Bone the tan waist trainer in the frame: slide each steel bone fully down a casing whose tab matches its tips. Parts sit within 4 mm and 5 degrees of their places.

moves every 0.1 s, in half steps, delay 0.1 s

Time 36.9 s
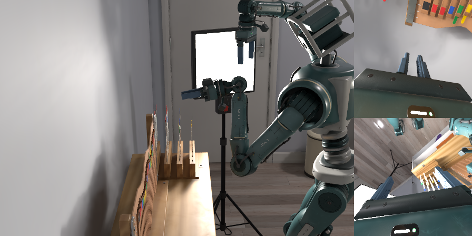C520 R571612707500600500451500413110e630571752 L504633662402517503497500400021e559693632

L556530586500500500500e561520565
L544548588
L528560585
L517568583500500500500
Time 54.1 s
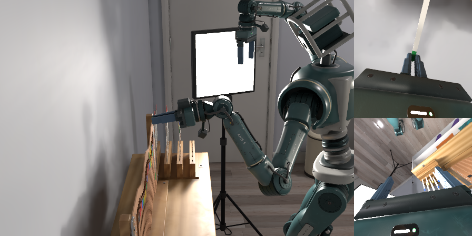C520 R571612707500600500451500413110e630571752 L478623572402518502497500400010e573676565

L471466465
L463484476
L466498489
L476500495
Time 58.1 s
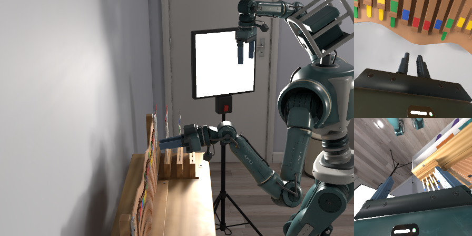C520 R571612707500600500451500413110e630571752 L483649587402518502498500400021e587696579

L502450596
L502456596e435480525
L502464600
L502474604
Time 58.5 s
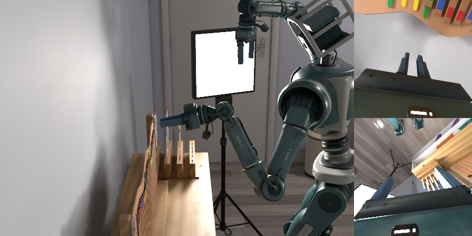C520 R571612707500600500451500413110e630571752 L483639608402518502498500400021e573692583

L504484606
L506496606
L512510607
L522522603
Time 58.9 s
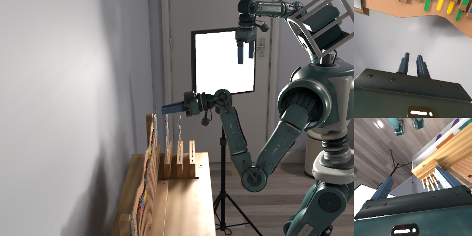C520 R571612707500600500451500413110e630571752 L484636630402518502498500400021e561689592

L530532597
L536540590500500500500
L538548586
L539556584
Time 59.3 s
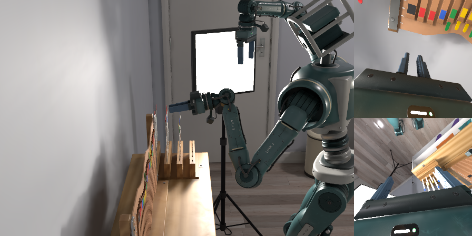C520 R571612707500600500451500413110e630571752 L491644651402518502498500400021e560693605

L537562582
L537566578e533526531
L535568576
L533570573
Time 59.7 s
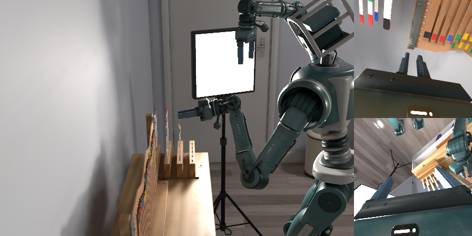C520 R571612707500600500451500413110e630571752 L500657668402518502498500400021e567699614

L529572571500500500500
L525572569
L519568565e523510525
L508556554
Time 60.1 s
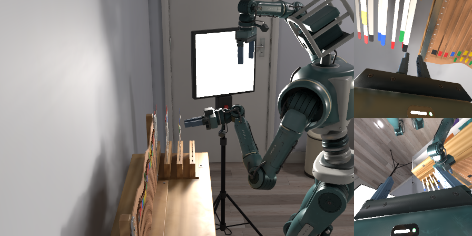C520 R571612707500600500451500413110e630571752 L506673684402517502498500400021e575704621

L496544542
L479524525
L464510510
L464502502
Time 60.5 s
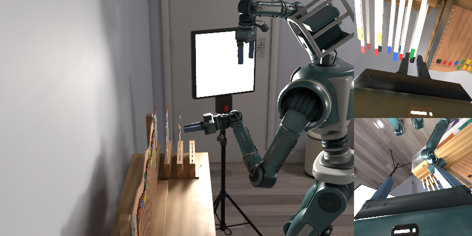C520 R571612707500600500451500413110e630571752 L503680692402517502498500400021e576704626

L474502501
hold
L498500500
hold
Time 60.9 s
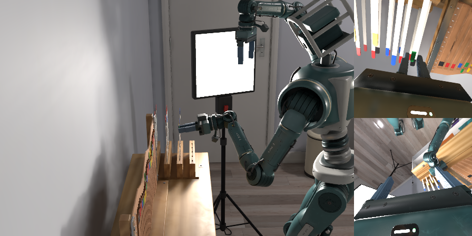C520 R571612707500600500451500413110e630571752 L499681692402517502498500400021e574703626

hold
L500500500500500500479
hold
hold
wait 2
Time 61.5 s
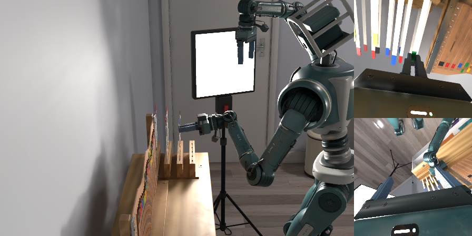C520 R571612707500600500451500413110e630571752 L499681692402518502498500400011e574703626

hold
L500492500
L500478500
L500452500
L500422500e471482527
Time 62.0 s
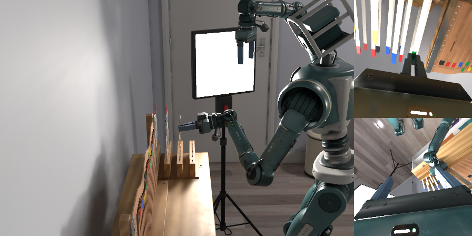C520 R571612707500600500451500413110e630571752 L499679692402517502498500400010e573702627

L500404500e462474536
L500398498e462468542
L499408486
L497426468
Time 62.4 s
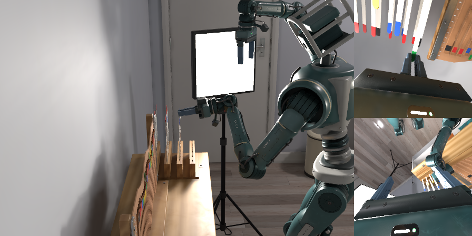C520 R571612707500600500451500413110e630571752 L499660692402518502498500400010e566697634

L492452444
L485476417
L478492399e493508422
L472498393
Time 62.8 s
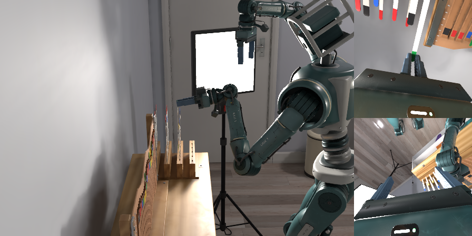C520 R571612707500600500451500413110e630571752 L497648680402518502498500400010e562695631

L469498391
L466500393
L468500395e512496406
L468500395
